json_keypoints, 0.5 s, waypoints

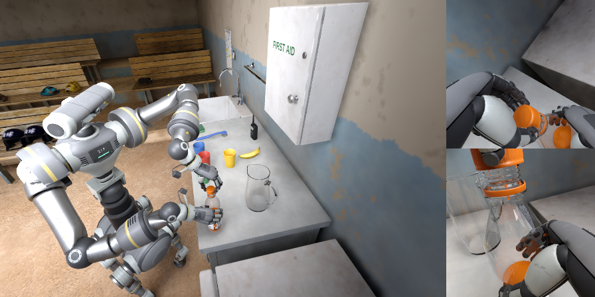R 611 149 117, -13 74 -65, 98 17 0, 49, tips 12 7 105, 18 70 106, 4 68 106, -10 68 102, -23 68 92. L 614 142 246, 0 0 -100, -89 -46 0, 27, tips 14 -19 104, 21 -58 105, 5 -59 105, -8 -35 47, -18 -35 42. Camera 993 -264 820, -49 66 -57, 83 56 -7
{"right": {"points": [626.2, 59.7, 195.7, 576.4, 143.0, 117.1, 644.8, 155.1, 117.1], "thumb": [12.1, 7.4, 104.6], "index": [17.7, 70.2, 106.0], "middle": [3.6, 68.5, 105.9], "ring": [-10.3, 67.6, 102.2], "little": [-22.7, 68.4, 91.6]}, "left": {"points": [614.0, 142.4, 366.4, 593.4, 131.6, 246.3, 635.2, 153.1, 246.4], "thumb": [13.6, -19.0, 104.2], "index": [20.7, -58.2, 105.4], "middle": [5.0, -59.0, 105.1], "ring": [-8.0, -35.5, 46.8], "little": [-18.3, -34.8, 42.4]}}

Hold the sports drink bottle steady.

{"right": {"points": [626.5, 59.8, 195.3, 584.1, 144.4, 116.7, 637.7, 153.8, 116.8], "thumb": [11.2, 24.5, 103.2], "index": [17.7, 69.2, 106.0], "middle": [3.8, 53.9, 102.6], "little": [-22.7, 68.9, 91.6]}, "left": {"points": [614.2, 142.5, 356.8, 600.1, 135.1, 236.8, 628.6, 149.8, 236.8], "thumb": [15.1, -40.9, 97.3], "index": [19.0, -47.7, 102.4], "middle": [5.1, -47.6, 101.2], "ring": [-8.1, -35.2, 47.0], "little": [-18.0, -34.8, 42.4]}}
